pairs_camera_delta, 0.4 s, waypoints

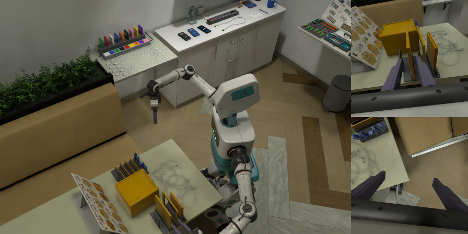R -142 -15 2249, -2 69 72, -13 -72 68, 128. L 5 591 1824, -52 -27 81, 83 -39 40, 36. Base. Camera 1906, 2 -69 -72

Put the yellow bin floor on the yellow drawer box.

R: position x=+0 y=+0 z=+0 | L: position x=-12 y=+30 z=+59 rotation rx=+18.3 ry=-8.3 rz=+8.7 | base forward=+0 left=+0 turn_left=+0.0
